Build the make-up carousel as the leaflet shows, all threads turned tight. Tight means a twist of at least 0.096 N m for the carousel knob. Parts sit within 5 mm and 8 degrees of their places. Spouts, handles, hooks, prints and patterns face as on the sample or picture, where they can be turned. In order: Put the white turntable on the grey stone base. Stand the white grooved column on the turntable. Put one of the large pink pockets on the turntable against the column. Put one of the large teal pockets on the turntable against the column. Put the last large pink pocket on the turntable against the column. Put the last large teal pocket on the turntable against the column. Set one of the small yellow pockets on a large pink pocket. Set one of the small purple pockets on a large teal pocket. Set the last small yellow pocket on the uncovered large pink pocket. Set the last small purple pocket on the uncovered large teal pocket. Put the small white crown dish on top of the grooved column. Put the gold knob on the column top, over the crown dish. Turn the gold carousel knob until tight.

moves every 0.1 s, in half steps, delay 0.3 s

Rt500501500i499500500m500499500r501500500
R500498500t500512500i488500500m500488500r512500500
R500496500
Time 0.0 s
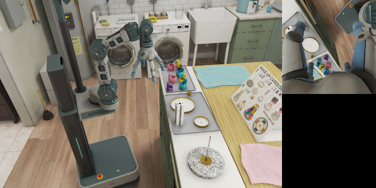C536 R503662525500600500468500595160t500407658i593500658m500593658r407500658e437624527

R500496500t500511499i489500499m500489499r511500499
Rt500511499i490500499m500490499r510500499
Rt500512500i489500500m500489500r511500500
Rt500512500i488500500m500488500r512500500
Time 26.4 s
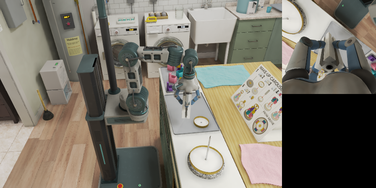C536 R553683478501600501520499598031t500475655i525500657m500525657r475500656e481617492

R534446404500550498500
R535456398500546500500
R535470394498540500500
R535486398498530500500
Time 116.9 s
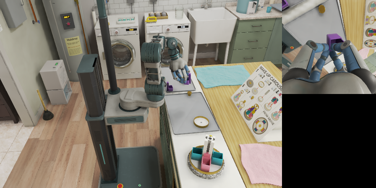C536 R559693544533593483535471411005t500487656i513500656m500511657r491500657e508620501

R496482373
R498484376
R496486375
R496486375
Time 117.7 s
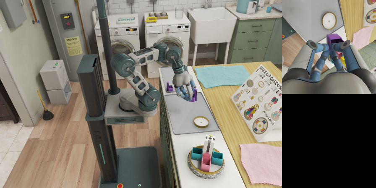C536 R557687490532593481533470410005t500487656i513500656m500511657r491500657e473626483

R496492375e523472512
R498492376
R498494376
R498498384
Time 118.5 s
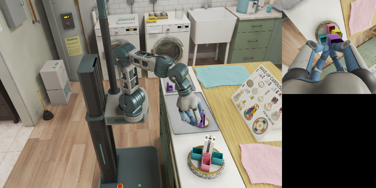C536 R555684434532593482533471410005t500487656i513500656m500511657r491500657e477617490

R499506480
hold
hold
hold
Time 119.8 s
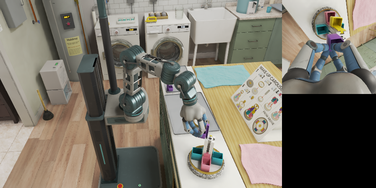C536 R556687425524595480537472411005t500487656i513500656m500511657r491500657e485617485

R500516502
R502518504500506500500
R501520508500514500500
R505524518500532500500
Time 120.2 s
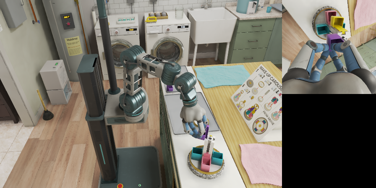C536 R556689425524595479536471411005t500487656i513500656m500511657r491500657e486617484

R506528526500548500500
R512528531500556500500e525500510
R516526529500558500500e534502506
R518526527500560500500
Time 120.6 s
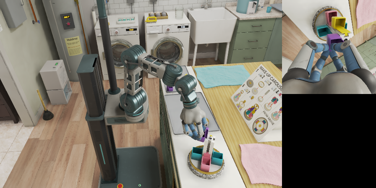C536 R556693426521595477525472407005t500487656i513500656m500511657r491500657e487617486

R520526525500560500500
R525524524500558502500
R525522520500558502500
R529520518498558500500
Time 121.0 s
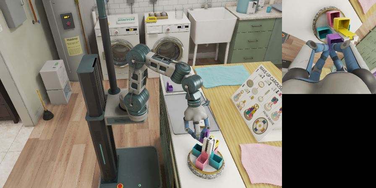C536 R559699432510595470484472405005t500487656i513500656m500511657r491500657e494618488

R529518516498560500500
R529516510500560500500
R532514506500556500500
R528512504500550500500
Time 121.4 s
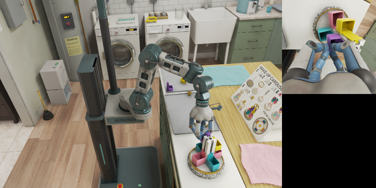C536 R564704437496595469446472421005t500487656i513500656m500511657r491500657e508619489

R524508502500542500500
R516504499498528500500
R510502499498516500500t500507497i488500494m500487493r513500493
Rt500502499i496500498m500495498r504500498
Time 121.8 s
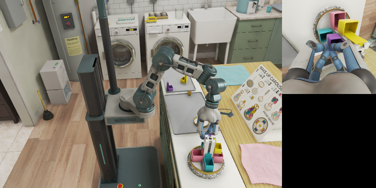C536 R570707439483595474418472451005t500488656i513500656m500511657r491500657e524623488

R502500500500502500500t500499500i501500500m500501500r499500500
R500500500t500497500i503500500m500503500r497500500
Rt500495500i505500500m500505500r495500500
Rt500492500i508500500m500508499r490500500
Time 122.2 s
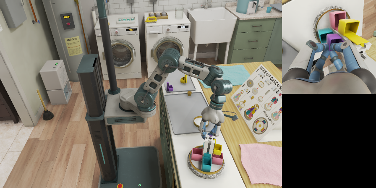C536 R572707439479595476411472463006t500487656i514500656m500512657r491500657e529626488

Rt500495501r491500500
Ri502500501m500504500
Ri500500501r497500500
hold
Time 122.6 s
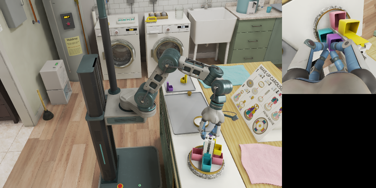C536 R572707439479595476411472464017t500481656i519500657m500517657r485500657e529626488

hold
R500494500
R500488500
R504480506
R507476518
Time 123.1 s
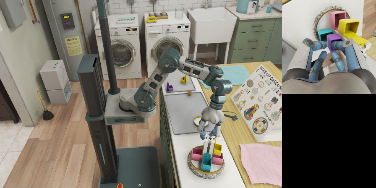C536 R572707439479595476411472464023t500479657i521500657m500521657r479500657e529626488

R515478547502496500500
R523482574502492500500
R528486598502484502500e497492540
R527490612504476502500
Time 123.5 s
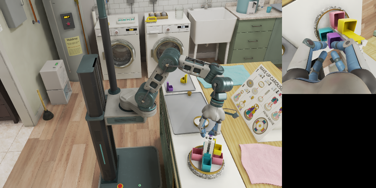C536 R573704440480595476411472464023t500479657i521500657m500521657r479500657e530625489

R524494618506468502500
R522494622508462503500
R520496620508454505500
R519498615508450505500
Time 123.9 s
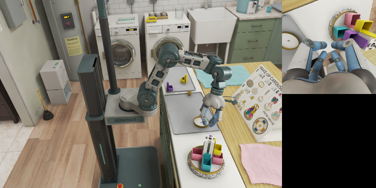C536 R578700460482595476416472453023t500479657i521500658m500521657r479500657e529623498

R515498615508446503500
R511498613508442503500
R509500611506440504500
R509502611504438504500
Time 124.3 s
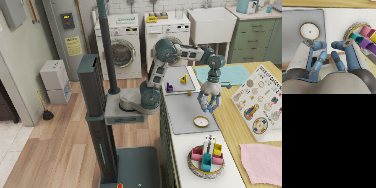C536 R583700486488596475437473427023t500479657i521500658m500521657r479500657e525621507

R507502611502436504500
R501502608502436504500
R501504608500436504500
R501504608498434504500
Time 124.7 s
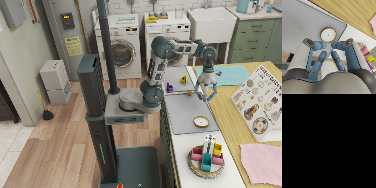C536 R585700510497597475476475406023t500479657i521500658m500521657r479500657e522619514

R497504608496434506500
R495504608496436506500
R495506608494436506500
R491508610492438503500
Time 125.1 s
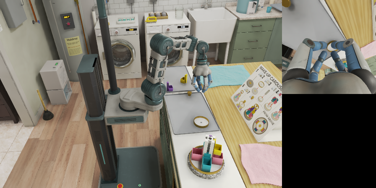C536 R586701534506596474524474407023t500479657i521500658m500521657r479500657e522619522

R489508612492440503500
R487510611490440503500
R485512613490444505500e509518571
R483512615488448503500
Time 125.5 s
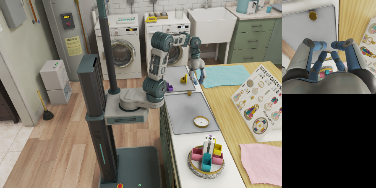C536 R585702557515595474565471430023t500479657i521500658m500521657r479500657e524620533

R481514613488452503500
R478518617490456503500
R477522615490464501500
R473524610492470501500
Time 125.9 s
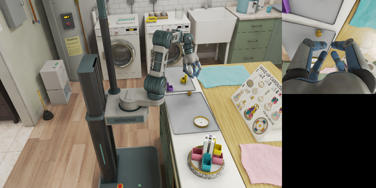C536 R582704582523594474589469466023t500479657i521500658m500521657r479500657e526623549

R471528600494478502500
R477530583496486500500
R484528557500492500500
R488526533
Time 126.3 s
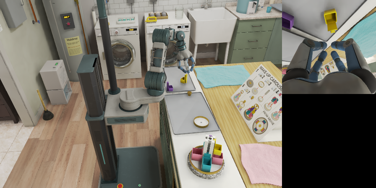C536 R577709607528592474595470495023t500479657i521500658m500521657r479500657e525628570

R493520516
R497512508
R500506502500500500500
hold
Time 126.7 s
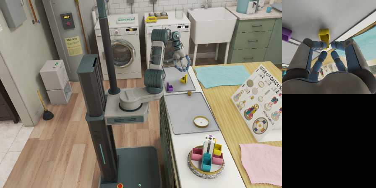C536 R573715620529592474596470502023t500479657i521500658m500521657r479500657e523633581

hold
hold
R500506500
R500516500
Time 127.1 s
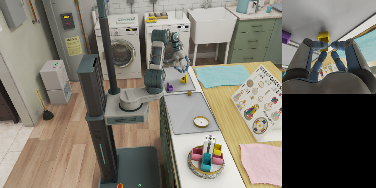C536 R572717621529592474595470502023t500479657i521500658m500521657r479500657e523633582

R500532500
R500544500
R500546500
R500544498
R500538500
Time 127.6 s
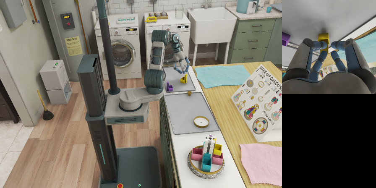C536 R572720621529592474595470502023t500479657i521500658m500521657r479500657e524634583

R500528500t500504500i495500500m500495500r505500500
R500518500
R500512500t500504500i495500500m500495500r505500500
Rt500505500i495500500m500495500r505500500
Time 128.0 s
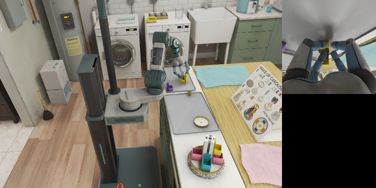C536 R572730621529592474595470502023t500479657i521500658m500521657r479500657e525638584

Ri495500500m500495500r505500500
Rt500501500i495500500m500495500r505500500
Rt500499500i495500500m500500499r500500499
Ri495500500m500500499r499500499
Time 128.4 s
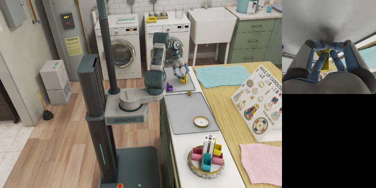C536 R572733621529592474595470502013t500484657i516500658m500516658r484500658e526639584

Ri494500500
Rt500504498i495500497m500493497r507500497
Rt500508496i489500493m500487494r515500494
Rt500512494i484500489m500481490r521500490
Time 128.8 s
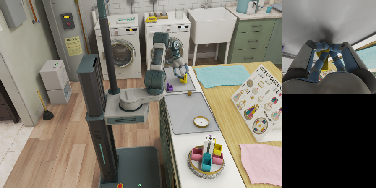C536 R572733621529592474595470502012t500484658i511500658m500515658r485500658e526639584

R500498500i482500489m500482490r519500490
R500490500t500506497i489500493m500488494r513500493
R500480498
R499466492
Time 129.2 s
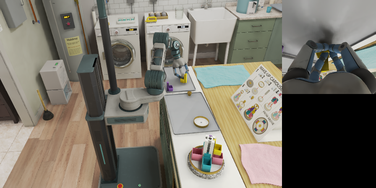C536 R572733621529592474595470502006t500487656i509500657m500512657r487500658e526639584

R497456482i488500493
R496444462502500498500
R496438440504500498500
R493438415506498498500
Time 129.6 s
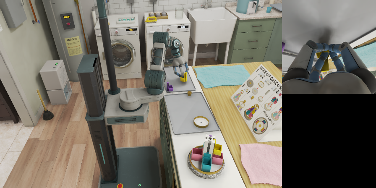C536 R572729620529592475595470502006t500487656i509500657m500512657r487500658e525637583

R492442401506498498500t500507497i486500492m500485492r515500492
R493448389508500499500t500508496i485500491m500484491r517500491
R492454383510500499500t500509495i483500489m500482490r519500489
R492458379512498499500
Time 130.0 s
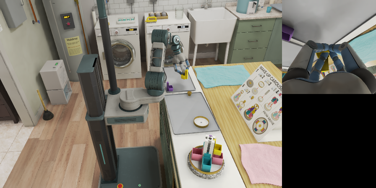C536 R571716608531593478595469502006t500487656i509500657m500512657r487500658e523627567

R490460377512498499500
R490464375510498501500
R492466375508496501500
R492468375506494500500
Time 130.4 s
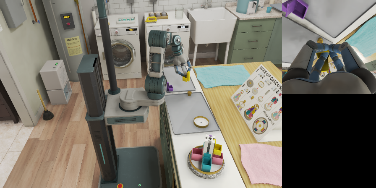C536 R570706584533593486594467501005t500487656i509500657m500511657r487500657e517619537

R490470373504494500500
R490474373500492500500e432506399
R490474373496490502500
R490476373494488502500
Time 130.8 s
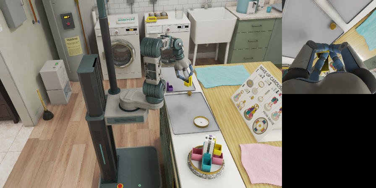C536 R568698557534594494594466501005t500487656i509500657m500511657r487500657e507618507

R492478375494486502500
R492478373494486502500
R490478373494486502500
R492480373492484501500
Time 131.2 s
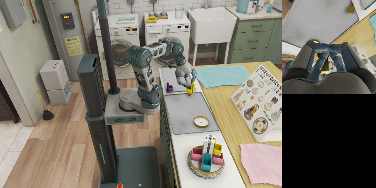C536 R565693530534594496594466509005t500487656i509500657m500511657r487500657e490620488

R492482373492484499500
R492484373494484500500
R490486371494484502500
R490488371494486502500
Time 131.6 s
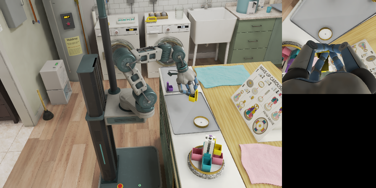C536 R563688503534594496592468521005t500487656i509500657m500511657r487500657e473621488

R492488373494488500500e518488495
R490490373494488500500e525490480
R490492373496490500500
R492496381496494500500
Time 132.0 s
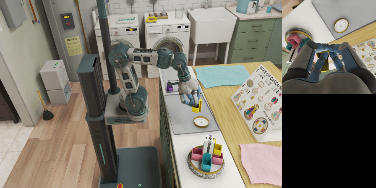C536 R561685475533594496589470533005t500487656i509500657m500511657r487500657e470619494

R493500393496496500500
R493504417
R496506444
R500508470t500506497i486500491m501484491r517501490
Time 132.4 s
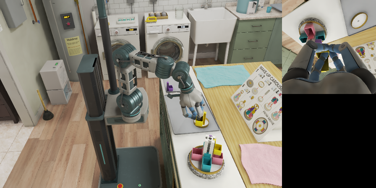C536 R559683448533594496587471541005t500487656i509500657m500511657r487500657e477617488

R501506484500500498500t500505498i488500493m501487493r514501492
R501504492m501487493
Rm501487493
Rr514501492
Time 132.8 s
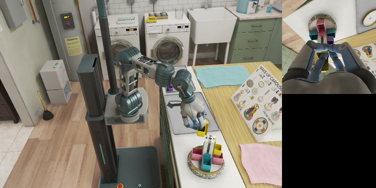C536 R558685434533594495586472542005t500487656i509500657m500511657r487500657e481618481

hold
hold
R502502500500502504500
R504504500500504506500
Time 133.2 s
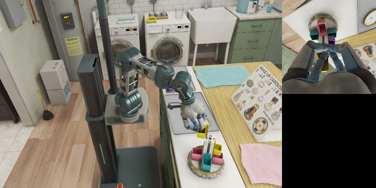C536 R558685433534594496586471542006t500487657i509500657m500511657r487500657e481618481

R506506498
R502508500500500502500
R500508500
R500510500
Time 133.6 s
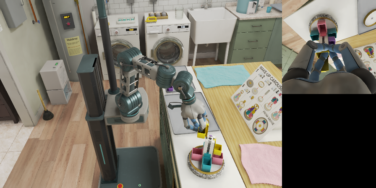C536 R559686433532595495587473541006t500487657i509500657m500511657r487500657e482618481

R500512500
R500516500
R502520504500506500500
R506522506500514500500
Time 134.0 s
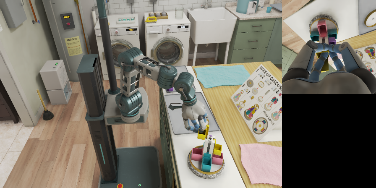C536 R559688433531595495587474541006t500487657i509500657m500511657r487500657e483618480

R511526513500530500500
R517530517500544500500
R523530520498552500500m501486492r515500492
R525530518498554500500t500507497i485500492m501484491r517500491
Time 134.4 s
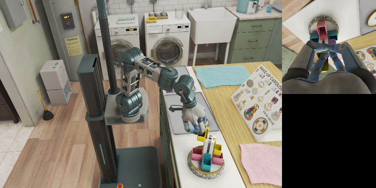C536 R559692434531595494589473536006t500487657i509500657m500511657r487500657e484618481

R527528516500554500500t500508496i484500490m501482489r519500489
R529528512500554500500i483500490m501481489
R529526510500556500500m501481489e548506501
R532524506500556500500m501482489e554508499
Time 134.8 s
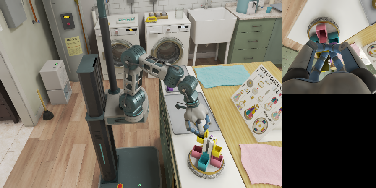C536 R564698437527595483596473502005t500487657i509500657m500511657r487500657e487618485

R530520502500554500500e562508502
R532518500498554500500e564508502
R526514498498548500500
R520508497500538500500
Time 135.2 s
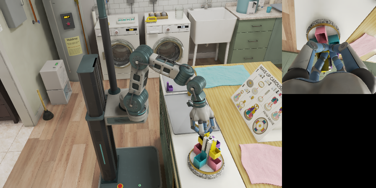C536 R570705439516595473587473459005t500488656i509500657m500511657r487500657e501619486

R514504497500526500500
R510502499500516500500t500506497i487500492m501486492r515500492
Rt500502499i496500498m500495498r505500498
R502500500500502500500t500499500i501500500m500501500r499500500
